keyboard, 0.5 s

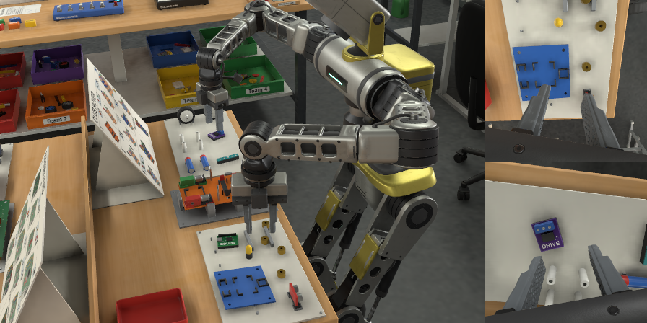R -129 883 1663, 0 100 -1, 55 0 -84, 52. L 1 798 1031, 0 100 0, 100 0 -2, 38. Base. Camera 948, -2 53 85, 100 5 0

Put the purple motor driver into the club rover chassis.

R> d2 f18 w22 q1
